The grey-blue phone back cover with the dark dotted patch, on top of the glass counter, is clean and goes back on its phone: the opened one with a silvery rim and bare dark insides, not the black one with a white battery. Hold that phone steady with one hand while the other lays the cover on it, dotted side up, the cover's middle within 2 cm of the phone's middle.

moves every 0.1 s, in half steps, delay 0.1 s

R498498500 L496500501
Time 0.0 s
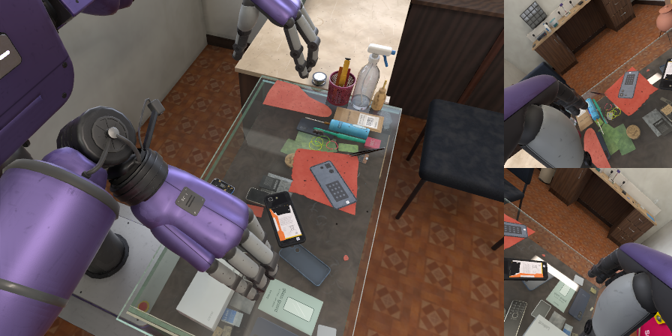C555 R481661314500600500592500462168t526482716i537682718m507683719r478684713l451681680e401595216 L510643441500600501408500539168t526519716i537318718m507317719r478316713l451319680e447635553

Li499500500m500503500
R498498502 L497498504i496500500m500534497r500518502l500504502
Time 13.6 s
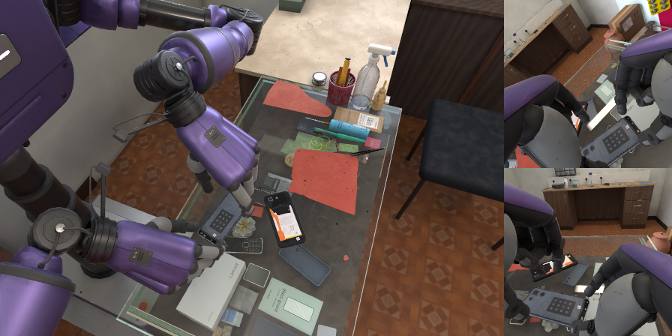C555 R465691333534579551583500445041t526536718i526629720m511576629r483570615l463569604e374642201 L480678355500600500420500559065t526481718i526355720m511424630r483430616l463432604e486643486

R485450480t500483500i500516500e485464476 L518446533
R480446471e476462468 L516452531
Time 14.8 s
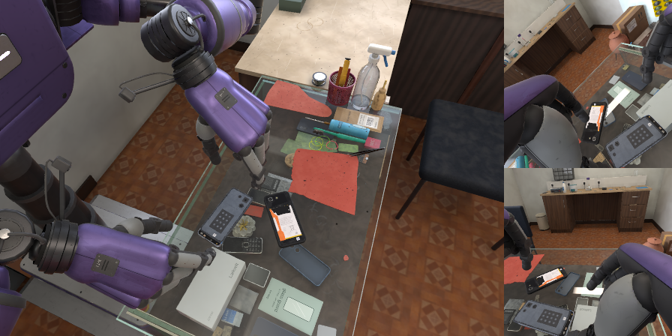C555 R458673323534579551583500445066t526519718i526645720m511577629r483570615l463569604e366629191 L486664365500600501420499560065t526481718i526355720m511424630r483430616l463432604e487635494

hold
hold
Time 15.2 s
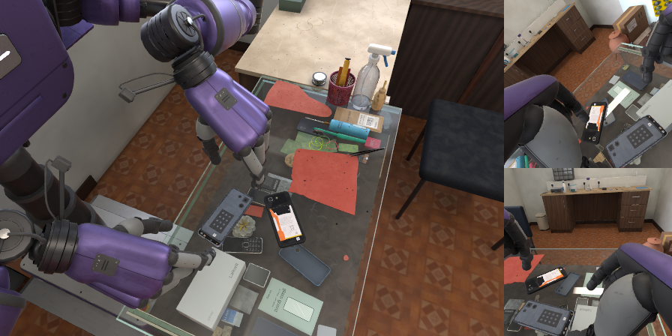C555 R458673323534579551583500445066t526519718i526645720m511577629r483570615l463569604e366629191 L486664365500600501420499560065t526481718i526355720m511424630r483430616l463432604e487635494

hold
hold
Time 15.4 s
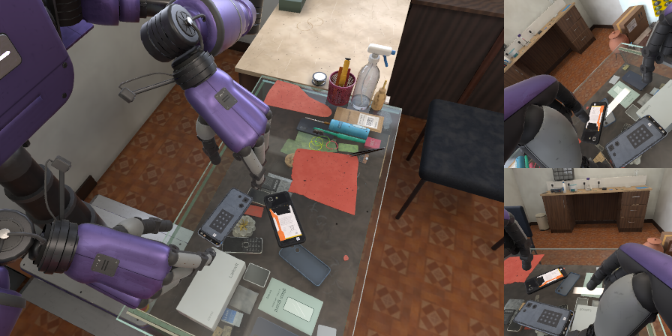C555 R458673323534579551583500445066t526519718i526645720m511577629r483570615l463569604e366629191 L486664365500600501420499560065t526481718i526355720m511424630r483430616l463432604e487635494

done
